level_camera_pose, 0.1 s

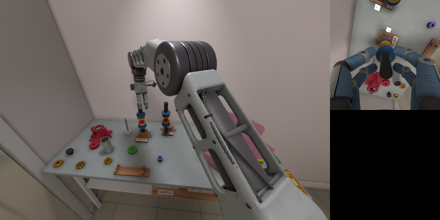R -135 331 593, 0 100 -1, 29 -1 -96, 31, tips 18 -24 147, 18 24 147, -18 23 147, -18 -24 146. Base. Camera 1360, 0 52 85, 100 0 0
R466583398500600499529499404031t500500500i500500500m500500500r500500500 B500500500

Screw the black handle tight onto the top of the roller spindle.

R466583398500600499526499403021t500505500i500494500m500495500r500508500
